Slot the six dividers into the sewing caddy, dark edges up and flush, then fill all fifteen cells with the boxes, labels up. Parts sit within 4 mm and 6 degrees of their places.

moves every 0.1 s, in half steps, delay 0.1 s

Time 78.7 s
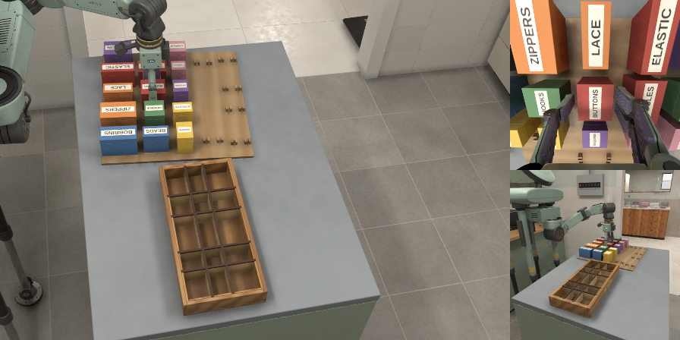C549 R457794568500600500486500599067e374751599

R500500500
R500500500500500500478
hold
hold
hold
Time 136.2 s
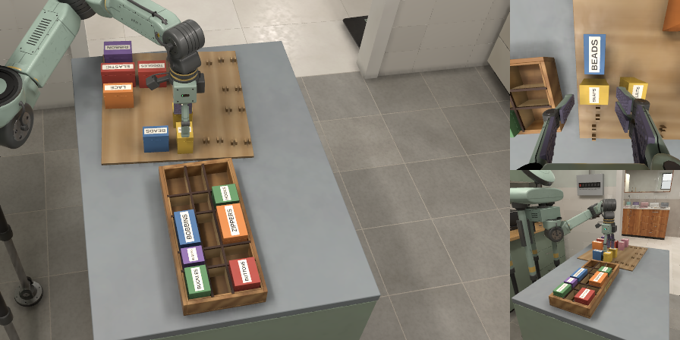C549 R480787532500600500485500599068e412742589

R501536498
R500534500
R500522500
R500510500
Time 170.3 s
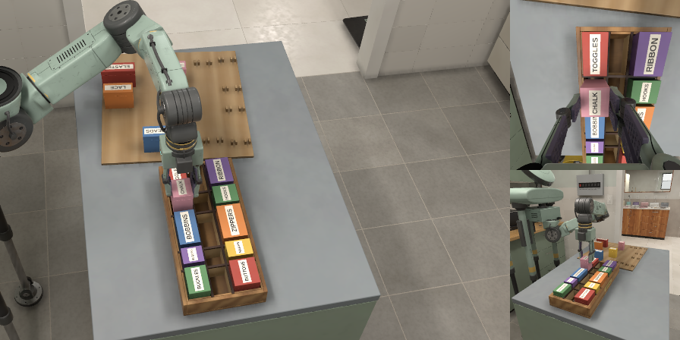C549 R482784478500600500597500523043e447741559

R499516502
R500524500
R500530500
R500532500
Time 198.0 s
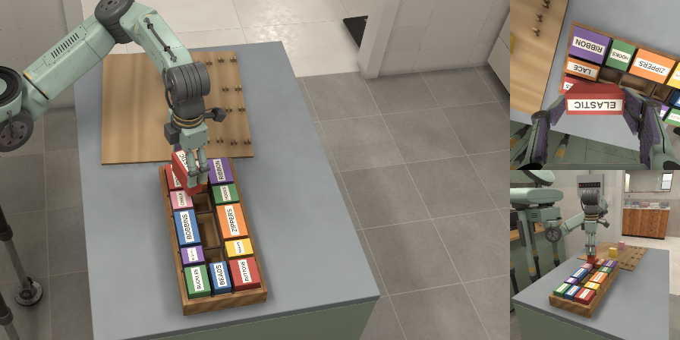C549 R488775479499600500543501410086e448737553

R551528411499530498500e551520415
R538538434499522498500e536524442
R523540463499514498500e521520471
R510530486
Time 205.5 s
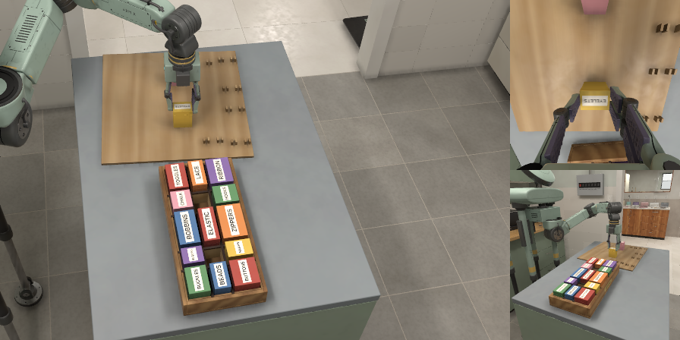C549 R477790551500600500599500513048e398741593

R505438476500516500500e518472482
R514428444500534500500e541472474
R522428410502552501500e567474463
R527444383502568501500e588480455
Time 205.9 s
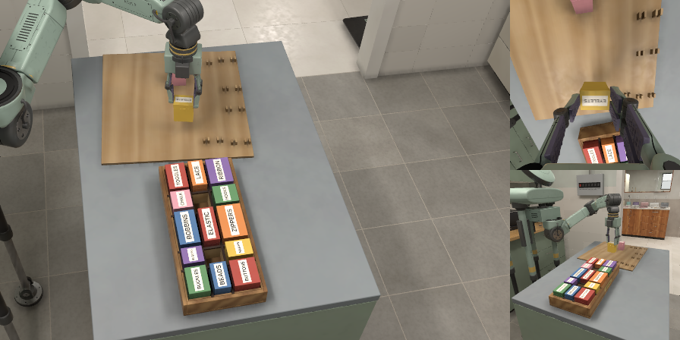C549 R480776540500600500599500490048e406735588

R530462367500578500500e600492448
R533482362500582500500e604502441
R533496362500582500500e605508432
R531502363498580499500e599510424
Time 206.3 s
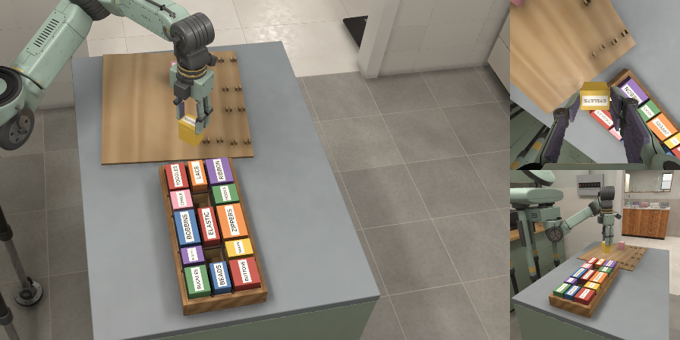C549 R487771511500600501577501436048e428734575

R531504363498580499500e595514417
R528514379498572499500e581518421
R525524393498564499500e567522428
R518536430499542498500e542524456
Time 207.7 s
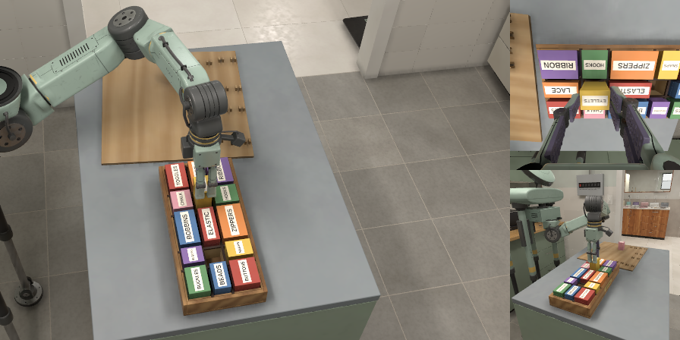C549 R494781480500600500523500403048e449742555

R501510502
R499512502
R500518500
R500526500
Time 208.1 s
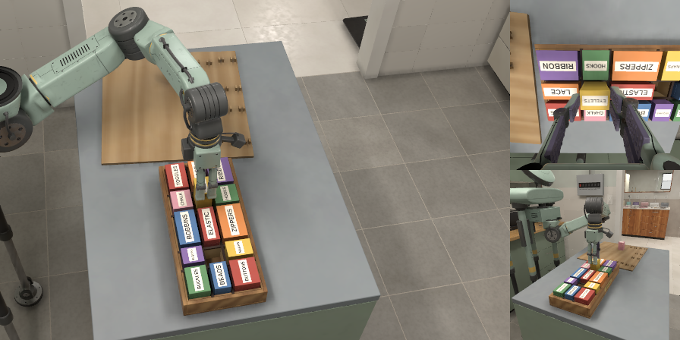C549 R494783480500600500523500403048e450743556

R500528500
R500526500e501506504
R500520500
R500514500
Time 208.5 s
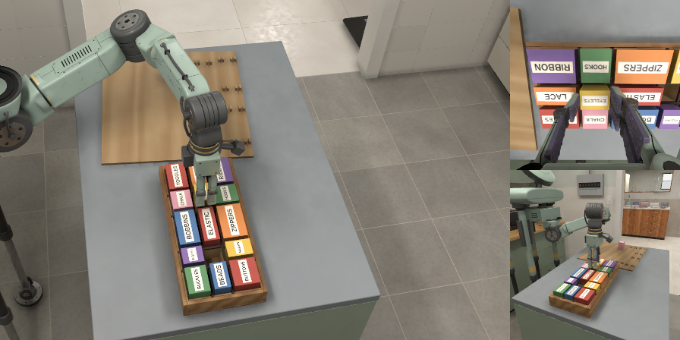C549 R494789480500600500523500403048e450745557

hold
hold
hold
R500500500500500500510
R500500500500500500508
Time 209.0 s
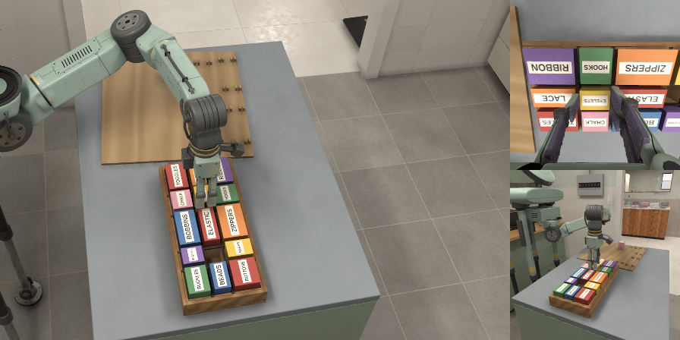C549 R494790480500600500523500403048e450746557

hold
hold
hold
hold
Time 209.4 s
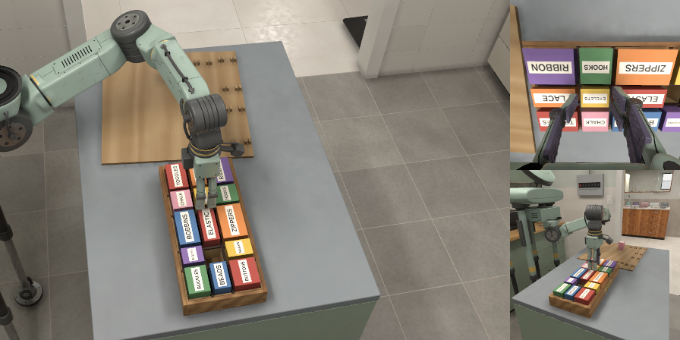C549 R494790480500600500523500403056e450746558

R500494500500500500497
R500486500
R498472506500498500500
R496462515500494500500
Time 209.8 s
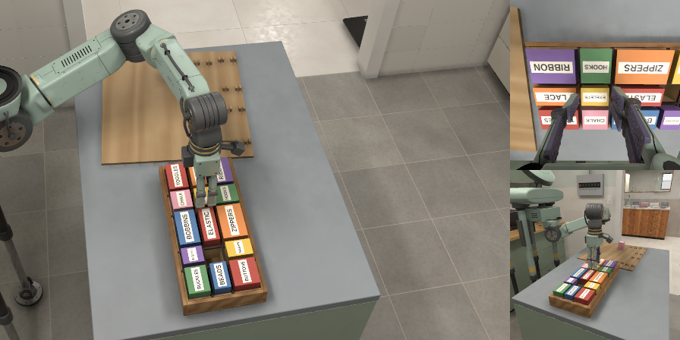C549 R494787481500600500523500403053e450745557

R492468541500484500500e474480526
R486482569500474500500e459486549
R480492598500462500500e440492570
R476498618499454502500e427498581
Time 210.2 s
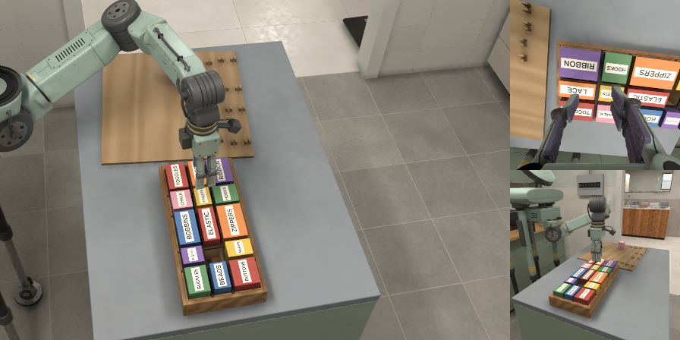C549 R492782491500600500537500407053e445742563

R474500628499450502500e419500581
R472500633501450502500e411502577
R473500630502450501500e410502566
R475500630502450501500e411504558
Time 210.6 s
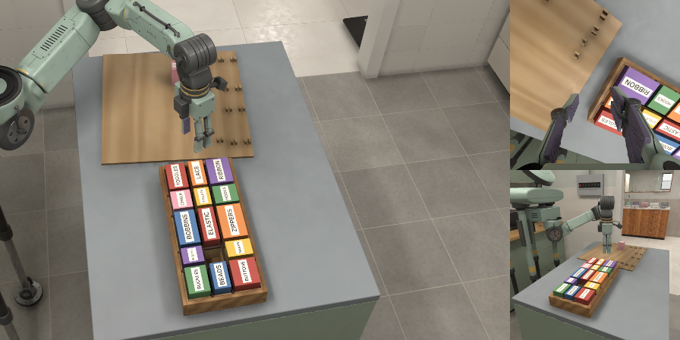C549 R485782522500600500571500430053e423742583

R474500634502448501500e408504551
R474500634499448502500e411504541
R473500632499450502500e415504534
R472500633502450501500e419504527
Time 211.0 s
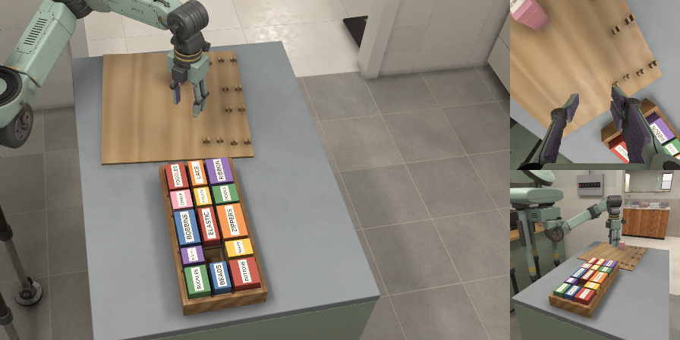C549 R480782550500600499592500461053e403744593

R473500630502450501500e428502519
R475500632502450501500e433502514
R475500622502454501500e447502510
R479504610502458501500e459502507
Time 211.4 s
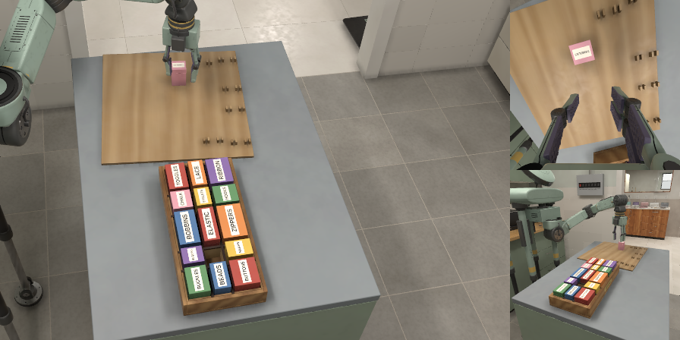C549 R474782577500600500600500496053e389745597

R484512585502466501500e469506506
R491518554502480501500e482508505
R495516524502490501500
R499510510
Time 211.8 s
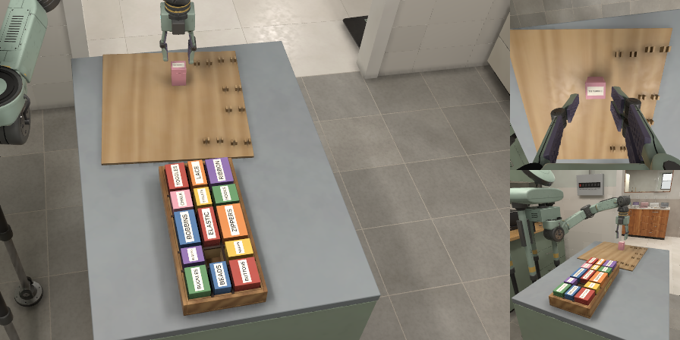C549 R471785591500600500599500514053e384746598

hold
R500502500
hold
hold
hold
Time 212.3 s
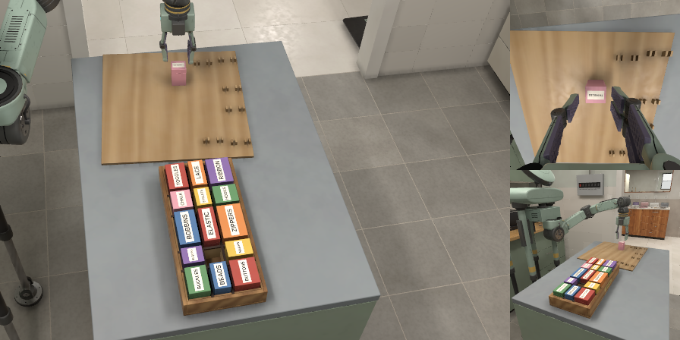C549 R471786591500600500599500514053e384746598

R502506499
R502512499
R501522498
R501528498
R500524500
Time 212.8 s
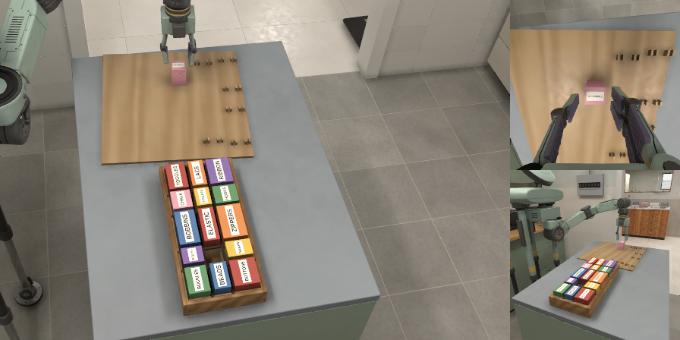C549 R472789591500600500599500514053e384749599

R500516500
R500508500
hold
hold
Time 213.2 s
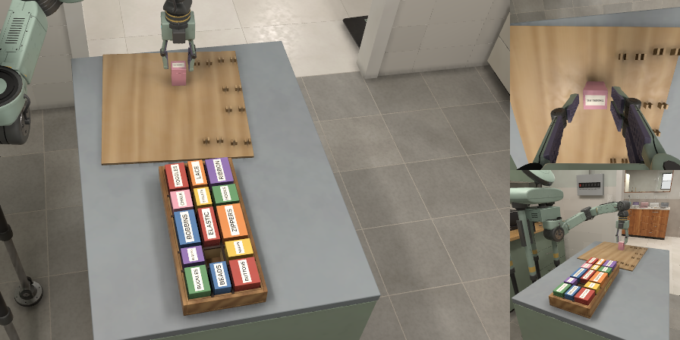C549 R472792591500600500599500514053e384750599

hold
R500500500498502499477
hold
R500500500500500500500
hold
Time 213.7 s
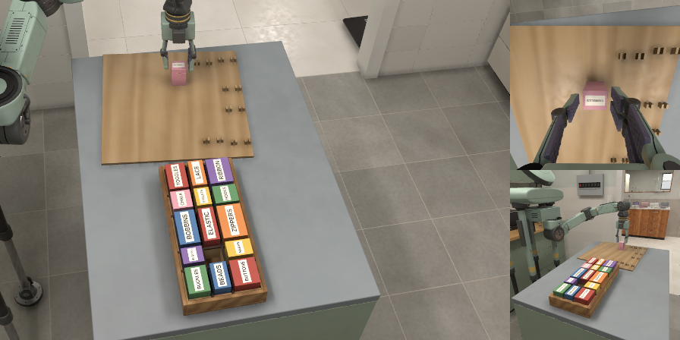C549 R472792591500600500599500514047e384750599

hold
hold
hold
hold
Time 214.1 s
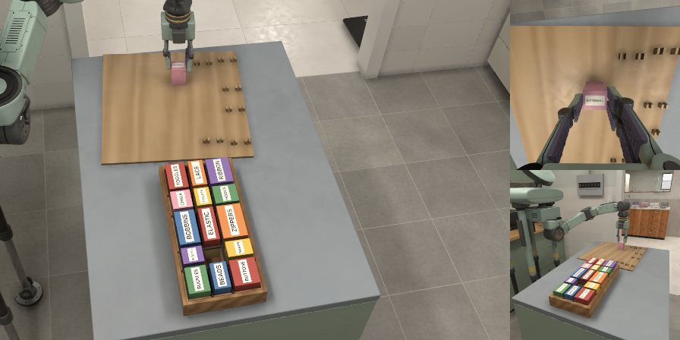C549 R472792591500600500599500514039e384750599

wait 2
R500492500
R501482498e499486496
R501460488500504500500e505474491
R506440473500508500500e514468487
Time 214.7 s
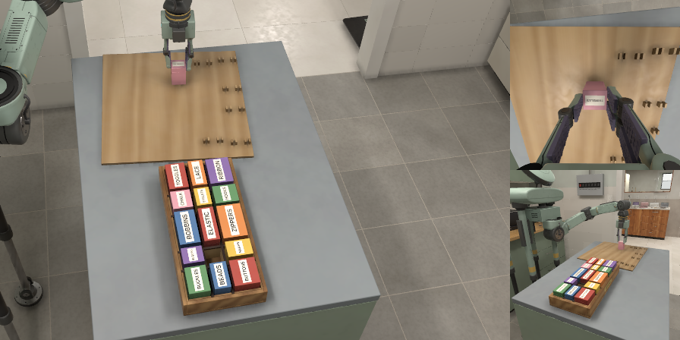C549 R472789590500600500599500514039e384747598

R513428439500518500500e528462483
R519428406500526500500e539460480
R524444382500534500500e554466478
R528462367500538500500e565474477
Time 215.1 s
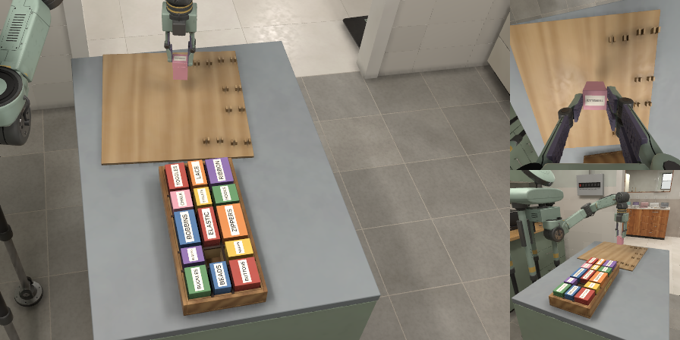C549 R475775575500600500600500498039e392740594

R528482365499538502500e572484475
R529494363499540502500e575488472
R529500363498540499500e578490466
R529502363498540499500e580490461
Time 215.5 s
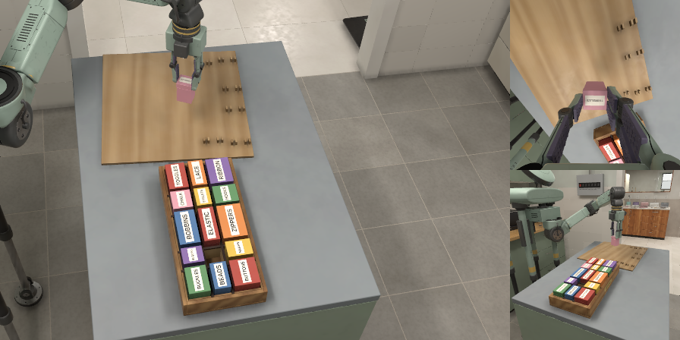C549 R481771546499600501595501469039e409736588

R529502363498540499500e587492452
R529500363498540499500e589492442
R530500361498540499500e590494434
R530500361498540499500e589494423
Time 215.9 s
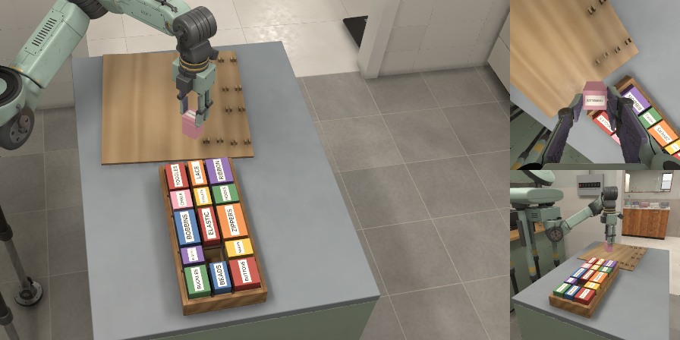C549 R487771516499600500582501443039e428734575

R529500363499538498500e582496417
R529500363499540498500e578500408
R529500363498540499500e574502401
R529502363498540499500e568504393
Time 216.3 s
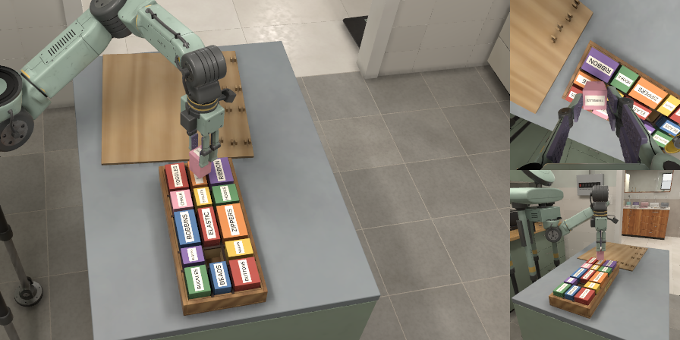C549 R493771487499600501562501421039e445733555

R530502361499540498500e562506385
R530504365499538498500e551510381
R527512377499534498500e540516389
R525524391499532498500e533522401
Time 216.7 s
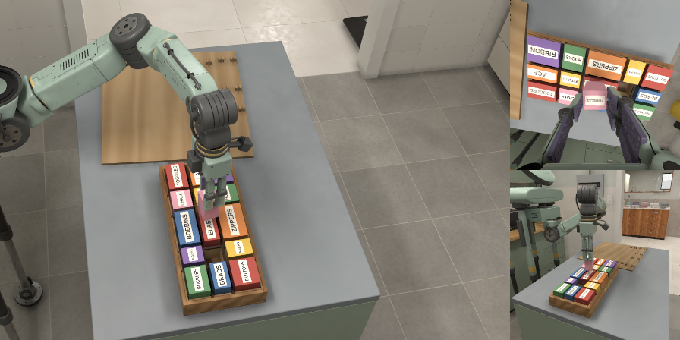C549 R499772458499600500537501407039e457736530

R517536426499522498500e523522436
R512542458499512498500e515522469
R506534485e508516494
R503520497498502499500
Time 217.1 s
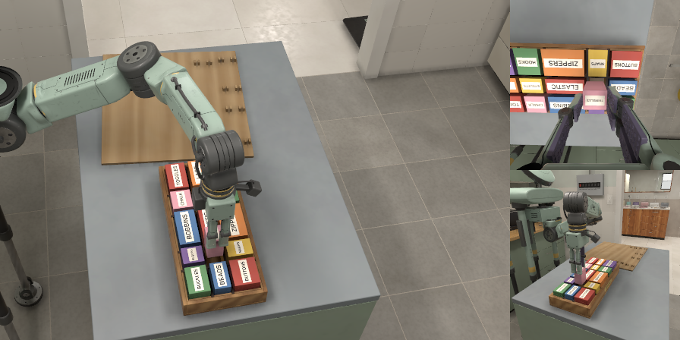C549 R502778444500600501524501403039e460739520

R501508502
R502502501
hold
R500502500
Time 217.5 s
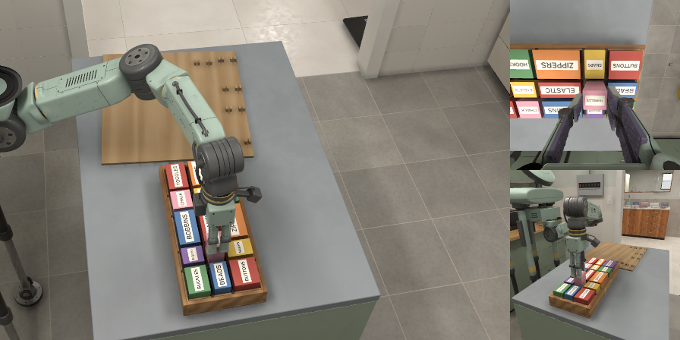C549 R502781443500600500523500403039e460740521

hold
hold
R500502500
R500504500
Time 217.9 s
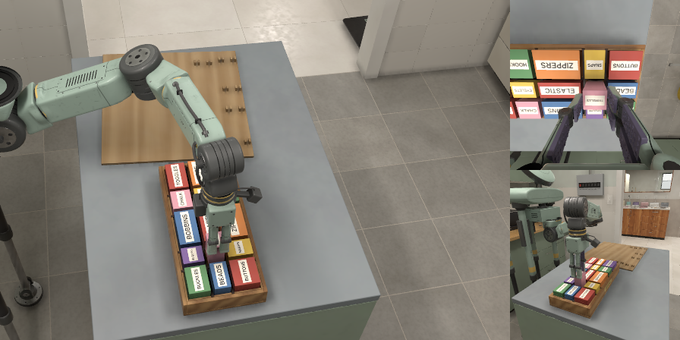C549 R502781443500600500523500403039e460741521

R500508500
R500512500
R500520500
R500524500
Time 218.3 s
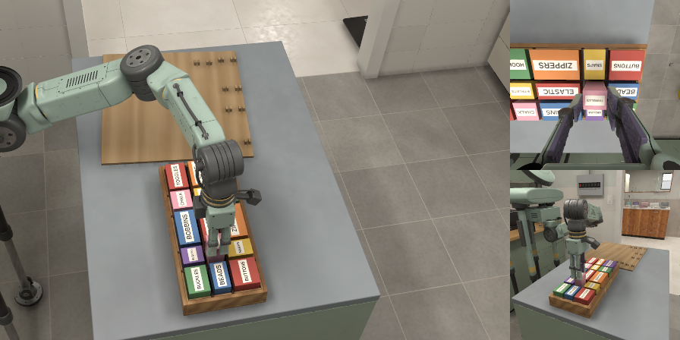C549 R502784443500600500523500403039e461742522

R499526502
R499526502
R500520500
R502514501
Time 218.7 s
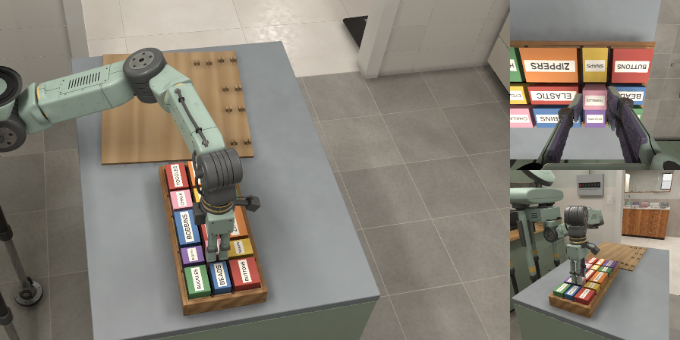C549 R502789444500600500523500403039e462745523

hold
R500502500
Re499492498
hold
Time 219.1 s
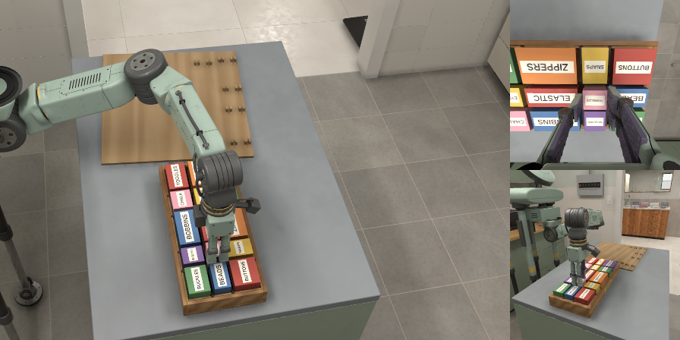C549 R502790444500600500523500403039e462745523

hold
R500500500500500500510
R500500500500500500507
hold
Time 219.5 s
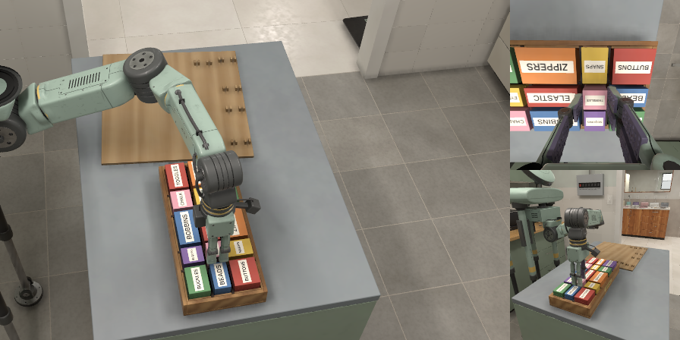C549 R502790444500600500523500403045e462744523

hold
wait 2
R500496500500500500540
R499486502500500500540
R495468503500500500540
